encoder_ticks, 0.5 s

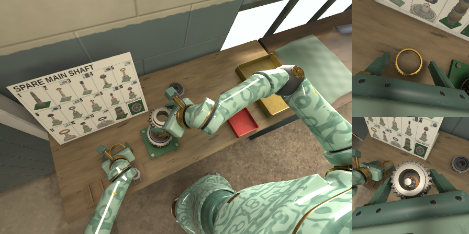R joints 101 8 -85 97 88 -92 -90, 534 86 252, 52 28 -81, 48 -88 1, 89. L joints 68 56 -82 104 54 -66 -99, 575 290 44, 59 0 -81, 0 -100 0, 92. Torso joints 289. Base. Camera 369 205 783, 25 -28 -93, -56 -82 10
3193,2143,1077,3155,3045,997,1021,89,2823,2685,1116,3235,2663,1298,920,92,289,0,0,2048

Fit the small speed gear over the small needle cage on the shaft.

3172,2127,1067,3153,3014,1014,1023,79,2823,2685,1116,3235,2662,1299,920,92,289,0,0,2048
